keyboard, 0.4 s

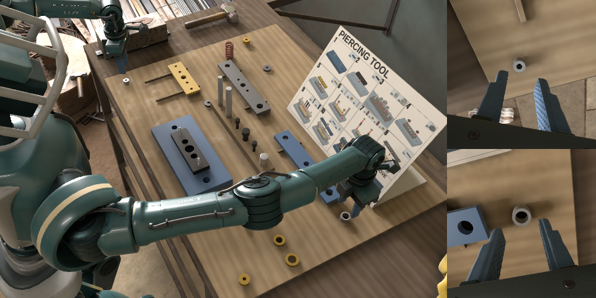R 307 989 653, 1 100 0, 46 0 -89, 40. L -328 975 1180, 1 100 0, -7 0 -100, 32. Base. Camera 1065, 0 76 65, 100 1 0

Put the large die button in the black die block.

L> a3 f12 w5 q1
